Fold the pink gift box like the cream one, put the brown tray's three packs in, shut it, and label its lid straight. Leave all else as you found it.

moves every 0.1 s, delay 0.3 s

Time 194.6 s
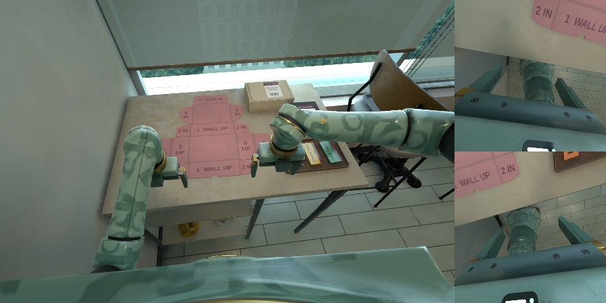C556 R536640323500600500600500507110e602565298 L454649317499600500600501507110e447614248

hold
B500498502
B500492506
B500483513
R502500500 B501474520
L503499500 B501467525
B501461529
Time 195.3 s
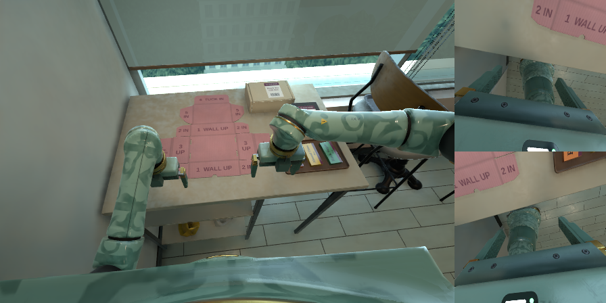C556 R537640323500600500600500507110e603565298 L454649317500600500600500507110e447614248

B502456534
B502453537
B502450538
B502450539
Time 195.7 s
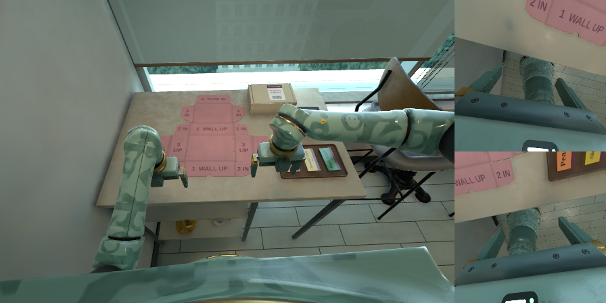C556 R536640323500600500600500507110e601565297 L454649317499600500600501507110e445614249

B502450539
B502453537
B502457533
B501462529
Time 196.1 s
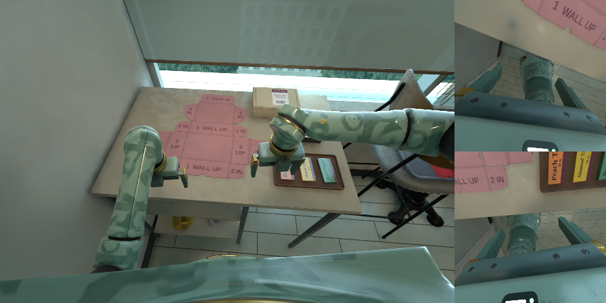C556 R536640323500600500600500507110e600565297 L454649317499600500600501507110e444614249

B501468524
B501476518
B500484512
B500493506
